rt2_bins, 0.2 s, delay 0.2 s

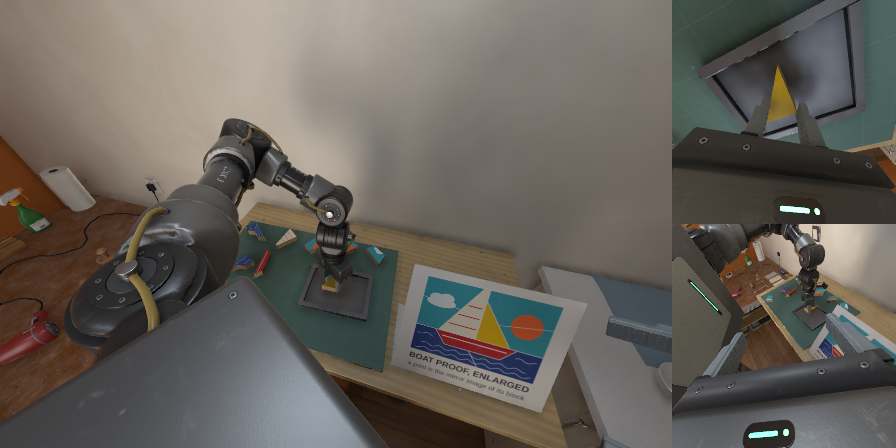R 324 -60 1398, -9 91 -41, 100 9 0, 110. L 400 380 998, -1 0 -100, -6 -100 0, 37. Base. Camera 107 60 1633, 51 54 -67, 73 -69 0

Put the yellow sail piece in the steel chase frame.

0 128 128 128 128 128 128 0 128 128 124 128 128 128 254 128 128 128
